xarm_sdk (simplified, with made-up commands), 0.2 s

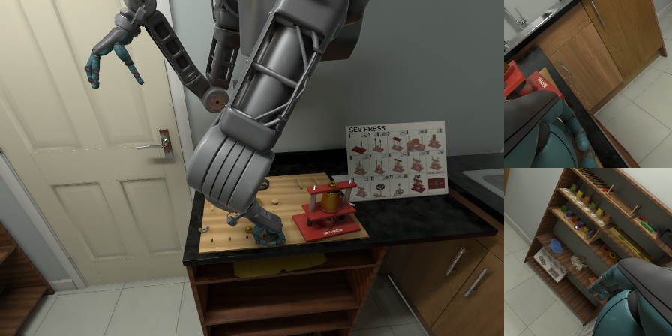R 412 -206 1342, 0 0 -100, 100 0 0, 96, tips 15 -12 123, 21 106 124, 4 106 125, -13 107 122. L 72 110 864, 0 0 -100, 91 -42 0, 3, tips 18 -33 106, 19 -59 108, 6 -44 68, -10 -41 61. Base. Camera 294 580 1465, -29 -81 -51, -94 35 -2
right.set_servo_cartesian([411.6, -205.6, 1341.7, -179.9, 0.0, 90.0])
right.set_gripper_position(850)
right.move_thumb(14.9, -12.0, 123.1)
right.move_index(21.1, 105.6, 124.2)
right.move_middle(3.9, 106.3, 125.3)
right.move_ring(-12.6, 106.7, 121.6)
left.set_servo_cartesian([72.5, 110.2, 864.1, 179.8, -0.2, 65.4])
left.set_gripper_position(25)
left.move_thumb(18.0, -33.3, 106.2)
left.move_index(18.5, -58.6, 108.0)
left.move_middle(6.2, -43.7, 68.0)
left.move_ring(-10.1, -40.5, 60.6)
base.move(0.0, 0.0, 0.0)

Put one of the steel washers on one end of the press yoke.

right.set_servo_cartesian([411.5, -205.6, 1341.9, -179.9, 0.0, 90.0])
left.set_servo_cartesian([72.5, 110.2, 866.1, 179.8, -0.2, 65.4])
left.set_gripper_position(0)
left.move_thumb(18.5, -35.6, 104.1)
left.move_index(19.3, -53.5, 105.7)
left.move_middle(6.2, -43.7, 65.0)
left.move_ring(-10.1, -41.5, 57.6)
